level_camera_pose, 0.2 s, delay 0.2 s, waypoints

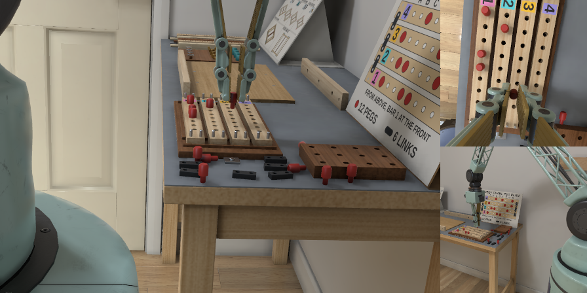R 38 236 1032, 1 100 -2, 100 -1 9, 12. Camera 327, 2 32 95, 100 -6 0
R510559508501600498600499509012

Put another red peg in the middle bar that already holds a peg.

R501560526501600500600499509000
